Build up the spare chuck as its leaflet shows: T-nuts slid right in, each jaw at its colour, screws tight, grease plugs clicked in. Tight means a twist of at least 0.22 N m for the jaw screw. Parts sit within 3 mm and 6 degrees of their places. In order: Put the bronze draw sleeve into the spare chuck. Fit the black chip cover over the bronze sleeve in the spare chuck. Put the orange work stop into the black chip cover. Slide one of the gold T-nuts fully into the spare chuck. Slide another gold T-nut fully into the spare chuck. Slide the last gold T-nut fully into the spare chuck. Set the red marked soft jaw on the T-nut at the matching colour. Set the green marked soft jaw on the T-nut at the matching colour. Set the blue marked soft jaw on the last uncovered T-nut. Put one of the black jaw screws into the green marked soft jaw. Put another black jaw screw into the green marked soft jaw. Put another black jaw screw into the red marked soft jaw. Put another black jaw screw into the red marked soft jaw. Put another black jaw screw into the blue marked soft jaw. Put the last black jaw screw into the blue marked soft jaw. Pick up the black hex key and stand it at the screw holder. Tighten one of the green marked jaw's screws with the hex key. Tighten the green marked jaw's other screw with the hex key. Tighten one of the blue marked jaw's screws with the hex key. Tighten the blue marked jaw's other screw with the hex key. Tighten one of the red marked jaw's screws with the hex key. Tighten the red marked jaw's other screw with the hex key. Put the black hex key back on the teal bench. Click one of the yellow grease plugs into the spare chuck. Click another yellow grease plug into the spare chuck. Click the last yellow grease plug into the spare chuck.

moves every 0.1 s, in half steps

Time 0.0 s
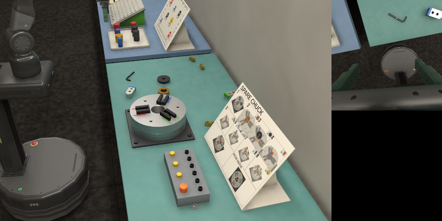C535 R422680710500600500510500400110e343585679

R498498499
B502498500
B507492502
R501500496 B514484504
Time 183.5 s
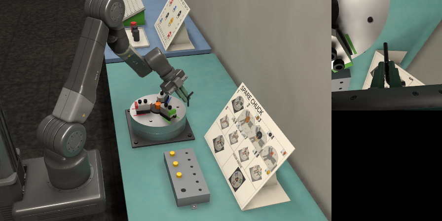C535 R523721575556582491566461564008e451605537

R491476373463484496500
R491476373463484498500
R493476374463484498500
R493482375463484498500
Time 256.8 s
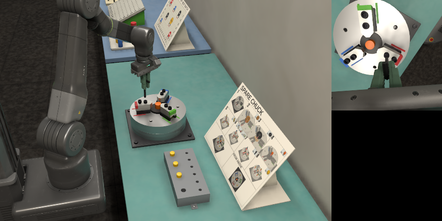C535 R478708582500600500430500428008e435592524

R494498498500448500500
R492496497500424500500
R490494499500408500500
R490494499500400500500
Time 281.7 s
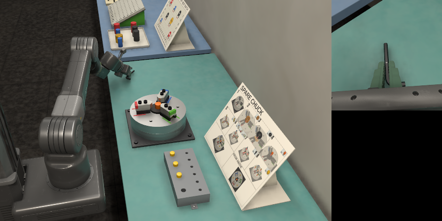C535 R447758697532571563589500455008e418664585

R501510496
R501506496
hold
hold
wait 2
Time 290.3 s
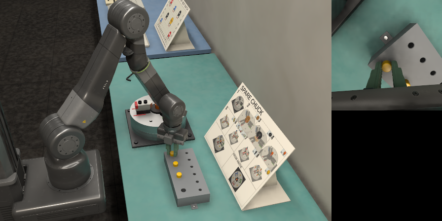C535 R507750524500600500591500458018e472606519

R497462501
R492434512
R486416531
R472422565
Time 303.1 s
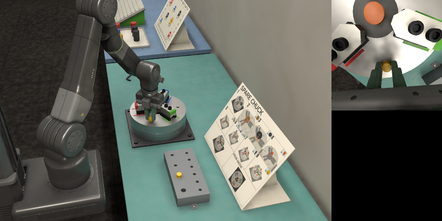C535 R484738565500600500591500458018e446600533

R499514497
R499514497
hold
hold
R499508497
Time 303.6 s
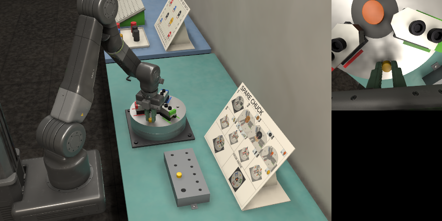C535 R484739565500600500591500458018e447601534

R499504497
R499498497
R499494497
hold
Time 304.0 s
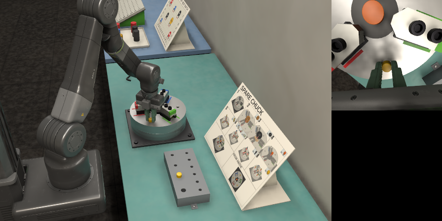C535 R484739565500600500591500458018e447601534

hold
hold
R499496497500500500515
R499498497
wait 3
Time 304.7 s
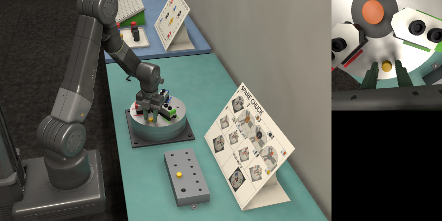C535 R484738565500600500591500458033e447601534

R498498499
R499482497
R503466492
R512460470
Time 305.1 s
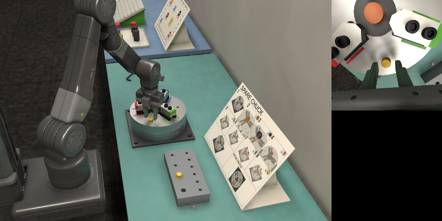C535 R484734564500600500591500458033e445599531

R523466442
R536482411
R544498390
R548506381
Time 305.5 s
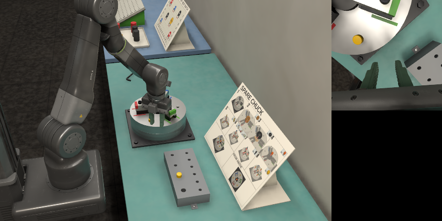C535 R492731544500600500591500458033e448595520

R548508379
R548508379
R550508380
R550508380
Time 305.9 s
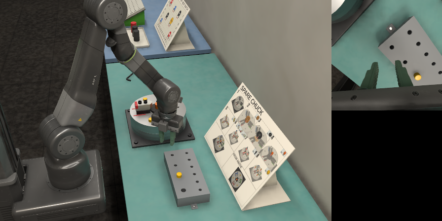C535 R503733518500600501591501458033e457594509

R550508382
R545512389
R539518401
R525526437
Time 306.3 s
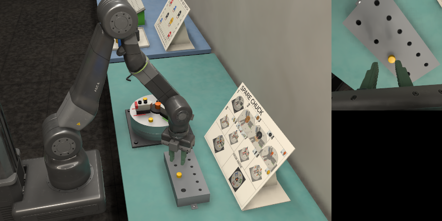C535 R512736496500600501591501458033e466596499

R512530470
R503522492
hold
hold
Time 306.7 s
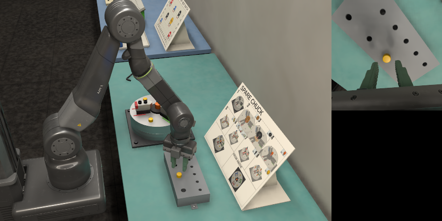C535 R513740494500600500591500458033e471599498

hold
R500510500
R500522500
R498534499
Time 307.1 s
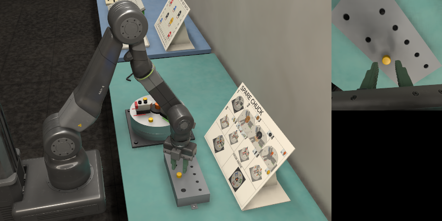C535 R513743494500600500591500458033e473600499

R498538499
R498532499
R498524499
R498512499
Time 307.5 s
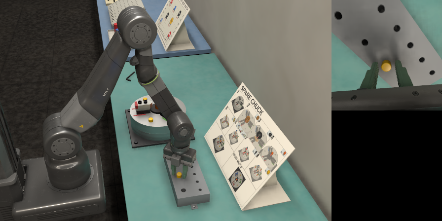C535 R513750494500600500591500458033e480605501

hold
hold
R498498499500500500468
hold
hold
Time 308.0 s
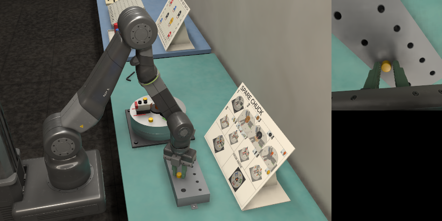C535 R513750494500600500591500458019e480605501

hold
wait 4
R498484499
R499466504
R498448525
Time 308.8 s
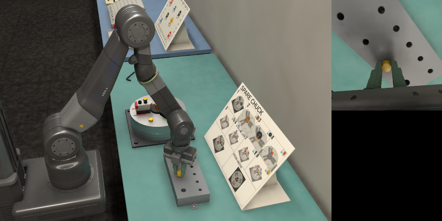C535 R513746494500600500591500458018e477603500

R498442552
R498448583
R499458607
R498462615
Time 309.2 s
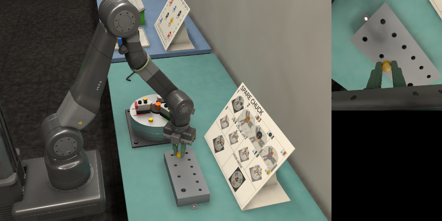C535 R513736511500600499591500458018e466597506

R500464616
R500464616
R500464616
R498462615
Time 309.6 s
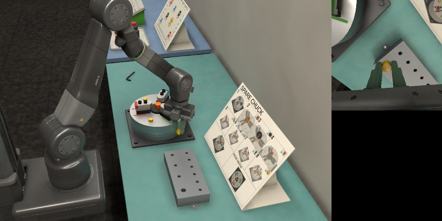C535 R513728536500600499591500458018e459597515

R498462615
R498462615
R498464615
R500466616
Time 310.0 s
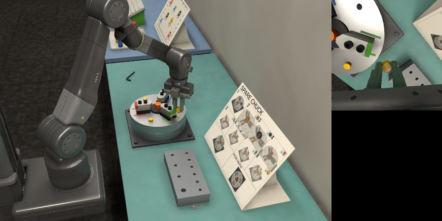C535 R513720562500600499591500458018e456599524

R500470614
R499492607
R497518598
R500550571
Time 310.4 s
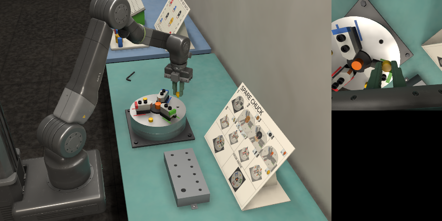C535 R513718586500600499591500458018e456606536

R499570542
R499562516
R499542502
R499520497
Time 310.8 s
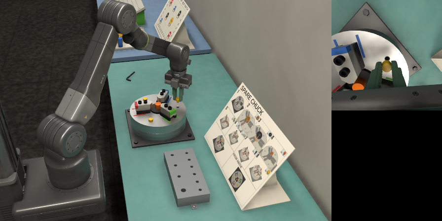C535 R513731592500600499591500458018e460614544

hold
hold
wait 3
R499496496
hold
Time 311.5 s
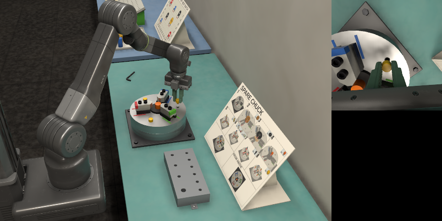C535 R513732592500600500591500458018e460614544

R499498496
hold
hold
R497510497
R497522497
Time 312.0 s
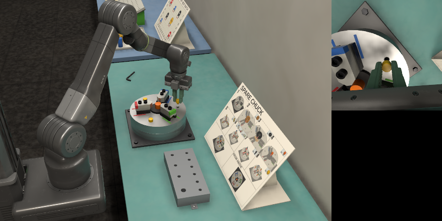C535 R513733591500600500591500458018e460614544

R499526497
R499520497
R499516497
R499514497
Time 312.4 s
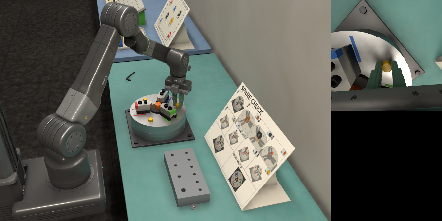C535 R513738591500600500591500458018e462617546

R499514497
R499512497
R499512497
hold
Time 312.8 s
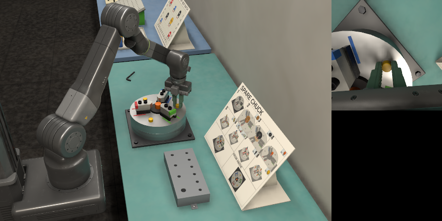C535 R513739591500600500591500458018e462618546

R499506497
R499502497
R499498497
R499494497
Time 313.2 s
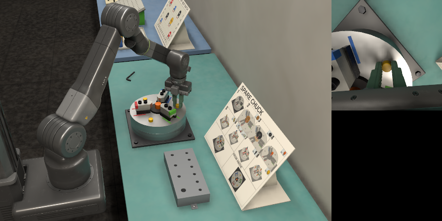C535 R513739591500600500591500458018e462617546

R499492497
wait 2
R499494497500500500515
R499496497
hold
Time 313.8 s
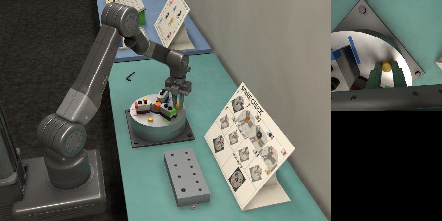C535 R514738591500600500591500458030e462617546

hold
hold
R497498497
R497482497
R497462497
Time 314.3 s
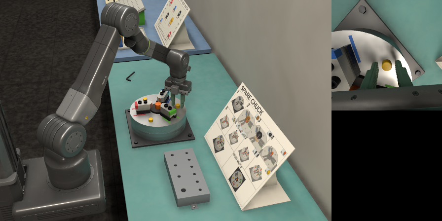C535 R513737591500600499591500458033e461616546

R497430495
R492404491500500500540
R480388479500500500540
R469386467500500500540
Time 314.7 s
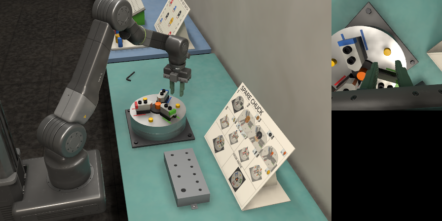C535 R511718589500600500591500458033e455607537

R461390460500500500540
R461402460500500500540
R468428468500500500540
R480454479499500502540
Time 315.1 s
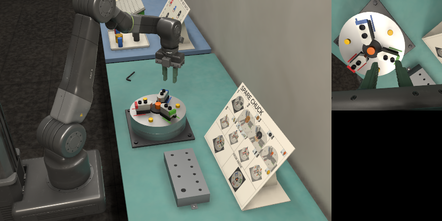C535 R504698582501600500591500458039e445595524

R490478491499500502540
R497492495500500500520
hold
hold
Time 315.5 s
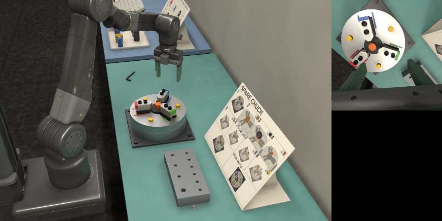C535 R503695580500600500591500458081e444594522

hold
hold
hold
hold
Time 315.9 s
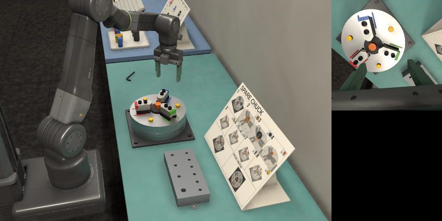C535 R503695580500600500591500458081e444594522

hold
hold
hold
hold
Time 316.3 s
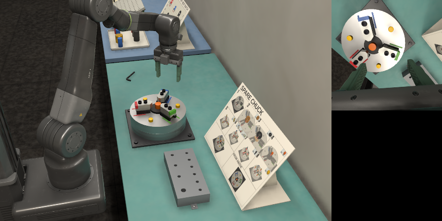C535 R503695580500600500591500458081e444594522

done
